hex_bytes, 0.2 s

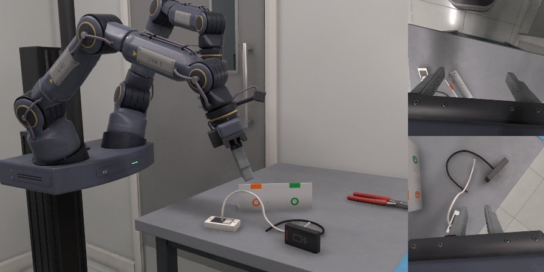R 85 215 851, 35 94 -4, 5 -7 -100, 30. L 23 86 1196, 0 100 0, 51 0 86, 110. Camera 1158, 0 15 99, 100 3 0

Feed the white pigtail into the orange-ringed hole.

95F7EA9CA78D8859B1BAB800800800800800800000
